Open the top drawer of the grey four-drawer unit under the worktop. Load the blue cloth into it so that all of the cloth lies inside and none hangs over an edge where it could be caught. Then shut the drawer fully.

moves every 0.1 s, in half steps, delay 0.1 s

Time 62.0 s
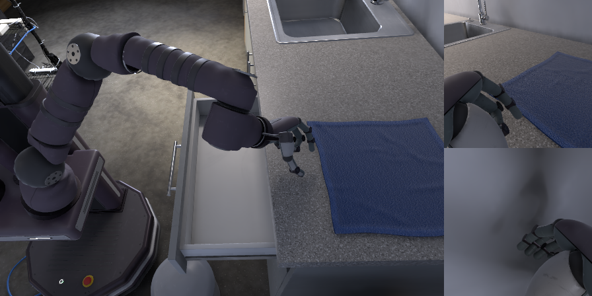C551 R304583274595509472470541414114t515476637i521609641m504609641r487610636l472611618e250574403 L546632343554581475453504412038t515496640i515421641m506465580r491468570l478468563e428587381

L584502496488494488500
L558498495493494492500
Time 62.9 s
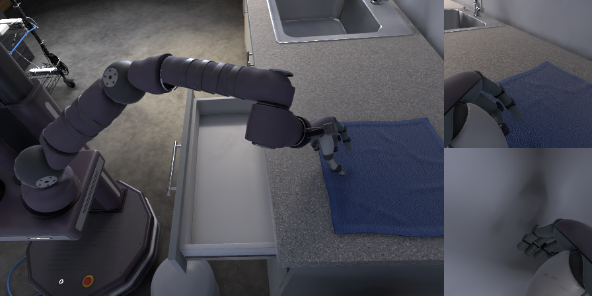C551 R304583274595509472470541414114t515476637i521609641m504609641r487610636l472611618e250574403 L563633342560574471457500410038t515496640i515421641m506465580r491468570l478468563e437596377

L496498498
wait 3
L502506496
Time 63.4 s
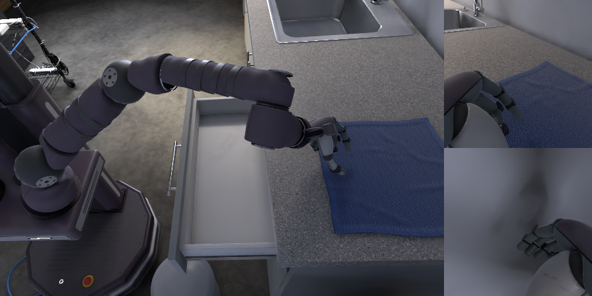C551 R304583274595509472470541414114t515476637i521609641m504609641r487610636l472611618e250574403 L563633342560574471457500410038t515496640i515421641m506465580r491468570l478468563e437596377

L504518495
L508532493
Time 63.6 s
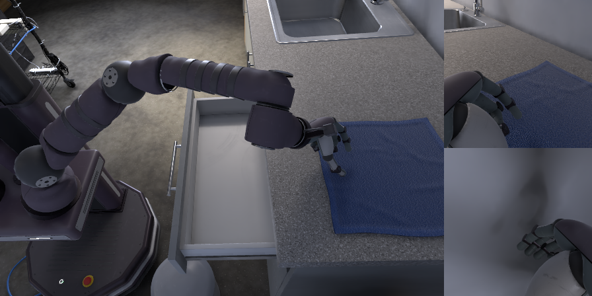C551 R303583274595509472470541414114t515476637i521609641m504609641r487610636l472611618e250574403 L563634342560574471457500410038t515496640i515421641m506465580r491468570l478468563e437597377

L508538493
L507536495
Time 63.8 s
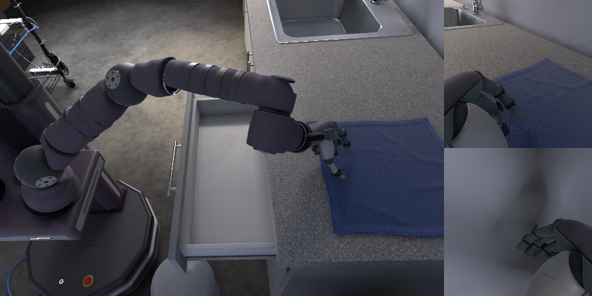C551 R304583274595509472470541414114t515476637i521609641m504609641r487610636l472611618e250574403 L564637341560574471457500410038t515496640i515421641m506465580r491468570l478468563e438599376

L504532497
L501524498
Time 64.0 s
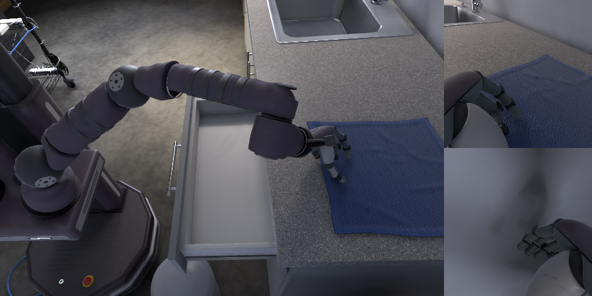C551 R304583274595509472470541414114t515476637i521609641m504609641r487610636l472611618e250574403 L565641341560574471457500410038t515496640i515421641m506465580r491468570l478468563e439600376

L498518499
L498514499
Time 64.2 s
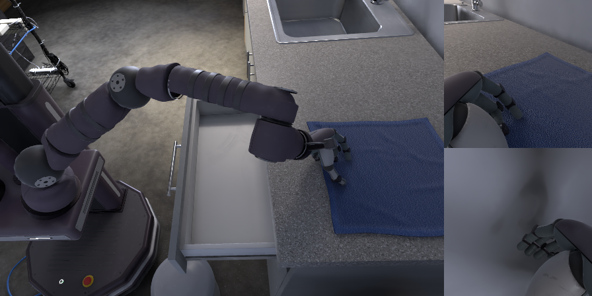C551 R303583274595509472470541414114t515476637i521609641m504609641r487610636l472611618e250574403 L565642341561574471457500410038t516496640i516421641m506465580r491468570l478468563e439600377

hold
Lt498500500i498499500
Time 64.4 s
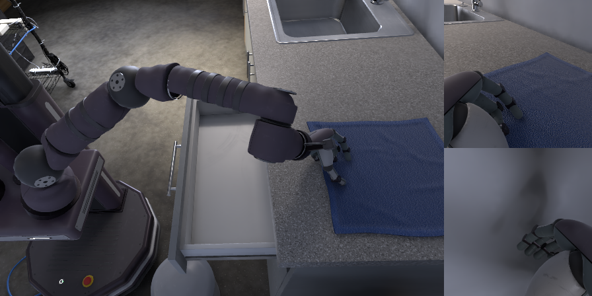C551 R303583274595509472470541414114t515476637i521609641m504609641r487610636l472611618e250574403 L565642341561574471457501410038t517496639i516421640m506465580r491468570l478468563e439600377

Lt497500500
hold
Lt497495500i498504500
Lt498496500i499504500
hold
Lt498497500i499504500
L499512497i499504500
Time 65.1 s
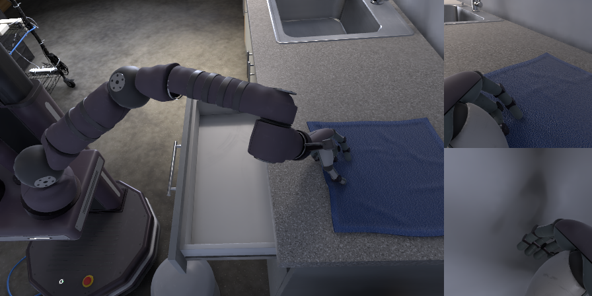C551 R303583274595509472470541414114t515476637i521609641m504609641r487610636l472611618e250574403 L565642341561574472457501410034t517492640i516423640m506465580r491468570l478468563e439600377

hold
Lt498497500i499505500
Lt499487499i500515497m500500497r500499497l500499497
Lt499477497i500524494m500500496r500500496l500500497
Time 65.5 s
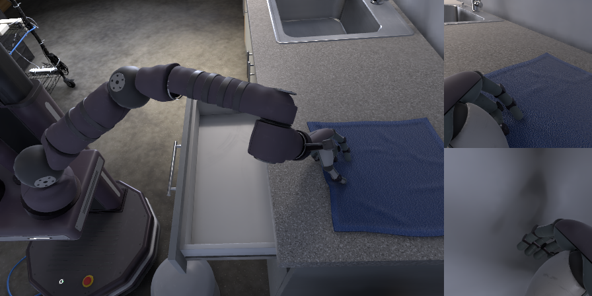C551 R303583274595509472470541414114t515476637i521609641m504609641r487610636l472611618e250574403 L565642341561574472457501410028t518489639i516427640m506465579r491468569l478468562e439600377

Lt499475496i501524493m500500496r500500496l500500497
Lt498481496i501516496m500500496r500499496l500499497
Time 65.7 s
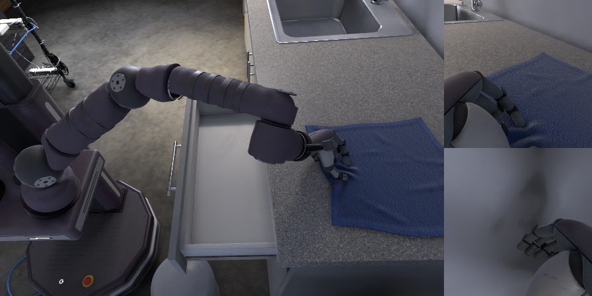C551 R303583274595509472470541414114t515476637i521609641m504609641r487610636l472611618e250574403 L565643341561574471457500410002t519472637i517445635m506465576r491468566l478468560e440601377

Lt498485496i501512497m500500496l500499497
Lt498485496i501513497m500500496r500499497l500499497
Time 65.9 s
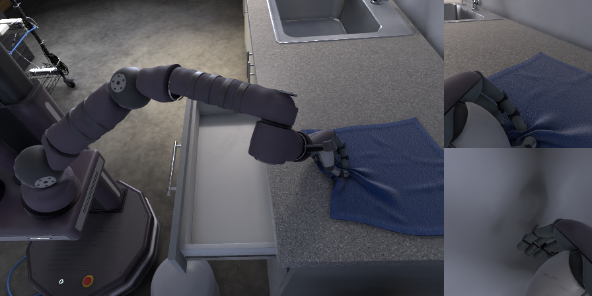C551 R303583274595509472470541414114t515476637i521609641m504609641r487610636l472611618e250574403 L565643341561574471457500410000t520469637i517448635m506465573r491466564l478467557e440601377

Lt498484496i501514496m500500496r500499497l500499497
Lt498483495i501515495m500500496r500499497l500499497
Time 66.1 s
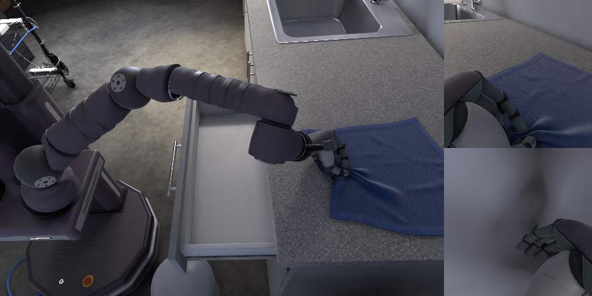C551 R303583274595509472470541414114t515476637i521609641m504609641r487610636l472611618e250574403 L565642341561574471457500410000t519469637i517449636m506465571r491466562l478467556e440601377

Lt498481494i501516494m501499496r500499497l500499497
Li502517494r500499497
